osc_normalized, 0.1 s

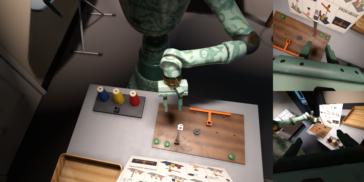R 401 -73 516, 7 91 -40, 96 -18 -23, 110. L 406 412 222, 37 33 -87, 64 -77 -2, 45. Base. Camera 719 589 1020, -31 -38 -87, -64 76 -10

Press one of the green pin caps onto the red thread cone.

[0.000, 0.000, 0.000, 0.000, 0.000, 0.000, -1.00, -0.029, 0.147, -0.026, -0.008, 0.009, 0.091, 0.19, 0.000, 0.000, 0.000]
